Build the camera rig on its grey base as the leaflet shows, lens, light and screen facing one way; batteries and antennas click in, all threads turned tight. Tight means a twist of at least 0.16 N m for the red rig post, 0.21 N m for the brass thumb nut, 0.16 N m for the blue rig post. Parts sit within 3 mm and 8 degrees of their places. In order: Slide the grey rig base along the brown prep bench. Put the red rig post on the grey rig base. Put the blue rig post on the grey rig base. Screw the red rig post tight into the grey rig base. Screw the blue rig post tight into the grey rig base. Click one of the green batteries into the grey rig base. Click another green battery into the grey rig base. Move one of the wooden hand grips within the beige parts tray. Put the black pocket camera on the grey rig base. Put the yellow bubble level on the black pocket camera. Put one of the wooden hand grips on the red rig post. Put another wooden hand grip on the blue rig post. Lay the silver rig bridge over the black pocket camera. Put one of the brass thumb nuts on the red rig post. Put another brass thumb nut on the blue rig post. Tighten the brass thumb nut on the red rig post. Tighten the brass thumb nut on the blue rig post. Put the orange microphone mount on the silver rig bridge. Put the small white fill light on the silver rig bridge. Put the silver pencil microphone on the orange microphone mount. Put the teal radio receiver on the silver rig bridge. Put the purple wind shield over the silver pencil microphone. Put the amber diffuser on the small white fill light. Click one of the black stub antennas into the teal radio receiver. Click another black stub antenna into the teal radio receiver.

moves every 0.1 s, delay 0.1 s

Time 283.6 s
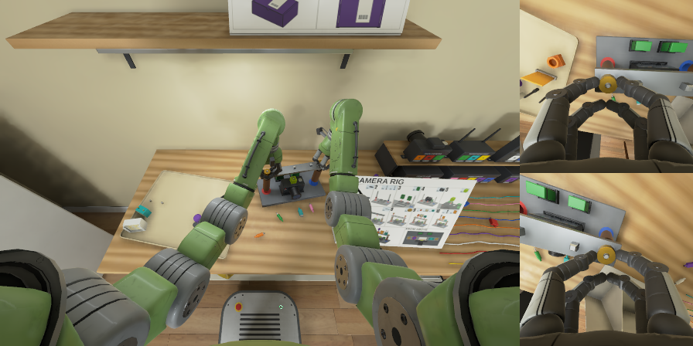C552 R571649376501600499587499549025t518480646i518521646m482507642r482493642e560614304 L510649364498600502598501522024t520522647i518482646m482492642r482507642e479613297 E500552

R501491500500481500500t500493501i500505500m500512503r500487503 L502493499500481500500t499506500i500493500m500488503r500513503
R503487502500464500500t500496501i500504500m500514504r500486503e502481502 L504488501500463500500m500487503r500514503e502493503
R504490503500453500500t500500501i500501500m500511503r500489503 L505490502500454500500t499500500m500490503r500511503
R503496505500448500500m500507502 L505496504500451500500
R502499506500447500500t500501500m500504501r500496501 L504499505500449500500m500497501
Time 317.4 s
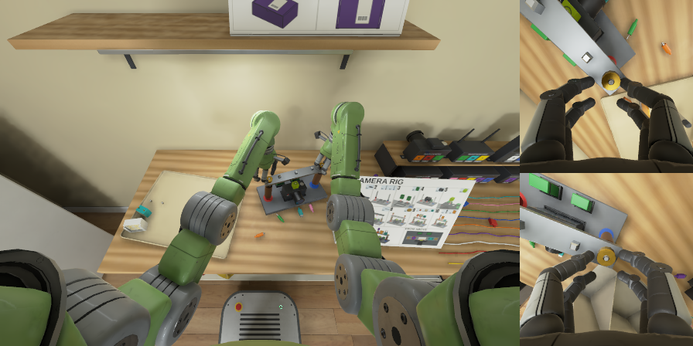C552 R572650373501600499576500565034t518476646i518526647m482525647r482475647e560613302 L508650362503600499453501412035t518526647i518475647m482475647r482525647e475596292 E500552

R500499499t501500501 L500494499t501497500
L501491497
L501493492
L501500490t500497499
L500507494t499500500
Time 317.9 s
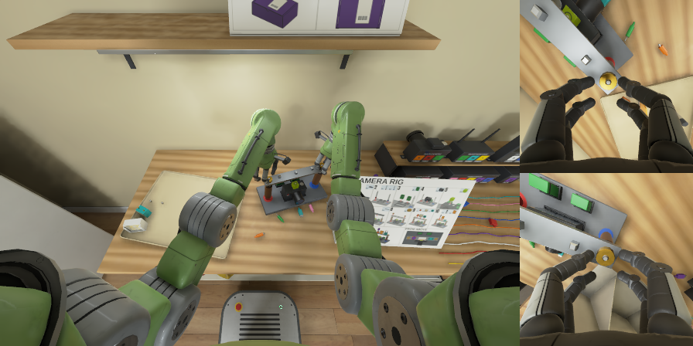C552 R572650373501600499576500565034t519476647i518526647m482525647r482475647e560612302 L508648359503600500453501412032t519523647i518475647m482475647r482525647e474596290 E500552

L499509498t499501500
Rt499499500 L499505499
L499501499
Lt500501500
hold
Lt500494500i500504500m500506500r500495500
L499502499t500488500i500510500m500511500r500489500
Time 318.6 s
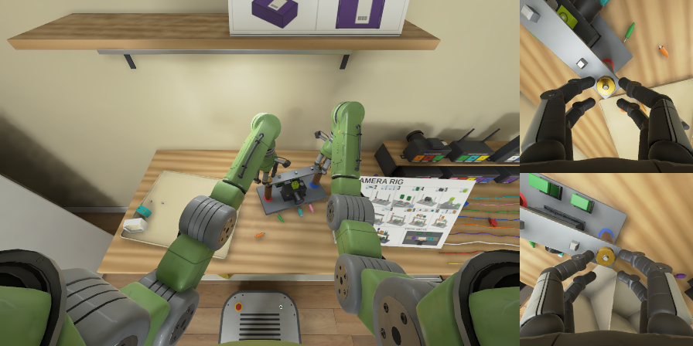C552 R572650374501600499576500565034t518475647i518526647m482525647r482475647e560612302 L509650360504600500453502412032t518524647i518476646m482476647r482524647e474597290 E500552

L499503499t500488500i500512500m500513500r500488500
Rt500499500 Lt500500499i500511500m500506500r500489500
Li500499500m500506500r500494500
Lt500488496i500509497m500508497r500493497
Lt500474490i500526488m500525487r500477487
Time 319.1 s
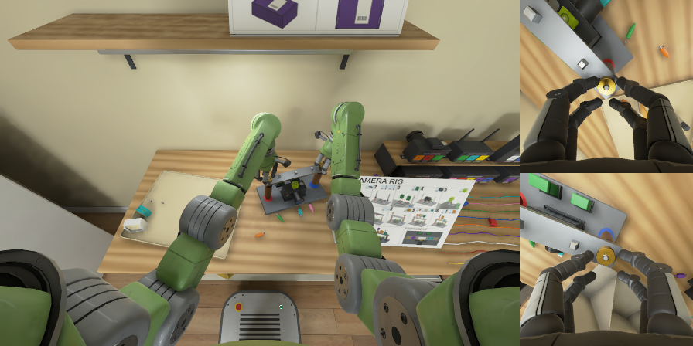C552 R572650374501600499576500565035t518475647i518526647m482525647r482475647e560612302 L509650360504600500453502412023t519521647i518482646m482491646r482509646e474597290 E500552

Lt500463482i500541476m500538474r500464474
Rt500501500 L498502499500505501500t499461478i500545470m500536472r500464472
L498502502500515501500r500466474
L498502503500523500500m500534474
L496501506501525500500i500539473
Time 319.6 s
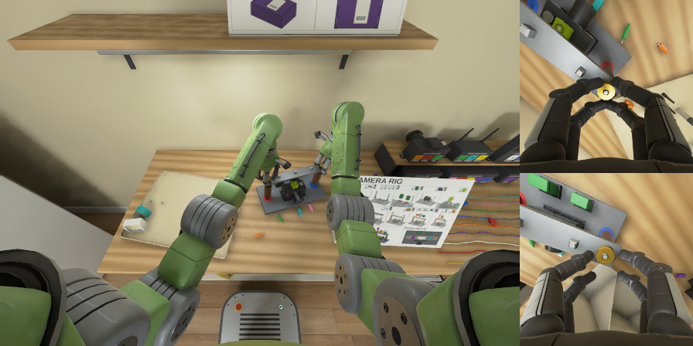C552 R571650374501600499576500565034t518475647i518526647m482525647r482475647e559613303 L510651360504600498437501422007t520513646i518490644m482496643r482505643e474598292 E500552

L495501507501521500500
hold
L493501505502503500500t497469481i500535475
Li500526481m500535474r500466475
Lt497473483i500525482m500534475r500467476
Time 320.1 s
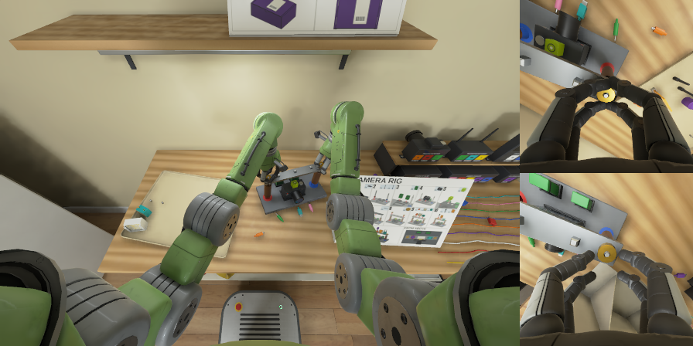C552 R571650374501600499576500565034t518476647i518526647m482525647r482475647e559612303 L510651361504600498423502436000t521508644i518499640m482496643r482505642e475598293 E500552

Lt498474484i500525483m500533476r500467477
Rt500499500 L498500501500500500500i500524483
hold
Li500524483m500533477
hold
Lt498475485i500523484m500531478r500469479
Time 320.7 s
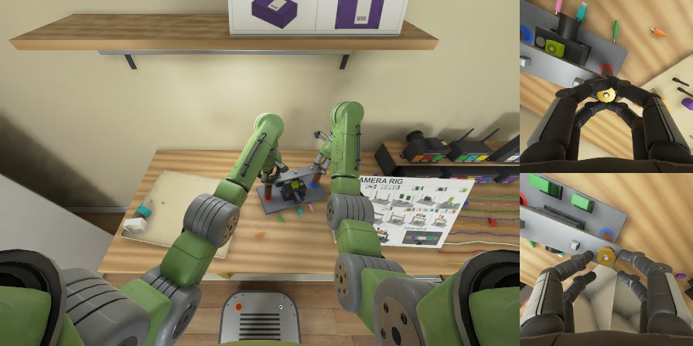C552 R571650374501600499576500565034t518475647i518526647m482525647r482475647e560613303 L511651359504600497423501437000t521508644i518500640m482496643r482505642e476598292 E500552

Lt498486492i500511493m500518489r500482489
Lt498505500i500489504m500494501r500506501
Lt498517502i500475507m500479504r500520504
Lt499516502i500474507m500479504r500521504
Lt499512502i500469507m500481504r500520504
